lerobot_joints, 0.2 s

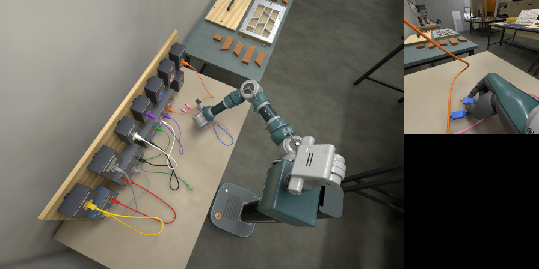R joints 84 48 -124 87 -125 93 22, 519 -429 42, 44 -45 -78, -72 -69 -1, 1, tips 14 34 124, 16 57 125, 7 45 63, -10 42 56, -22 42 51. Torso joints 771. Base. Camera 378 265 1211, 7 -40 -91, -93 -37 9
{"j1.pos": 84.4, "j2.pos": 48.0, "j3.pos": -124.3, "j4.pos": 87.1, "j5.pos": -124.7, "j6.pos": 93.5, "j7.pos": 22.0, "grip.pos": 1, "thumb_x.pos": 13.6, "thumb_y.pos": 34.5, "thumb_z.pos": 123.7, "index_x.pos": 16.0, "index_y.pos": 56.6, "index_z.pos": 125.3, "middle_x.pos": 6.8, "middle_y.pos": 45.0, "middle_z.pos": 62.5, "ring_x.pos": -10.5, "ring_y.pos": 42.3, "ring_z.pos": 55.9, "little_x.pos": -22.0, "little_y.pos": 41.6, "little_z.pos": 51.0, "t1.pos": 771.4, "forward.pos": 0.0, "left.pos": 0.0, "turn_left.pos": 0.0}

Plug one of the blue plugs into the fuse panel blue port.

{"j1.pos": 88.5, "j2.pos": 49.8, "j3.pos": -124.3, "j4.pos": 95.4, "j5.pos": -125.8, "j6.pos": 98.0, "j7.pos": 22.1, "grip.pos": 0, "thumb_x.pos": 19.0, "thumb_y.pos": 67.7, "thumb_z.pos": 108.4, "index_x.pos": 23.2, "index_y.pos": 23.8, "index_z.pos": 107.2, "middle_x.pos": 6.8, "middle_y.pos": 45.0, "middle_z.pos": 62.4, "ring_x.pos": -10.7, "ring_y.pos": 42.5, "ring_z.pos": 55.6, "little_x.pos": -21.3, "little_y.pos": 40.7, "little_z.pos": 51.6, "t1.pos": 771.5, "forward.pos": -0.1, "left.pos": 0.0, "turn_left.pos": 0.0}
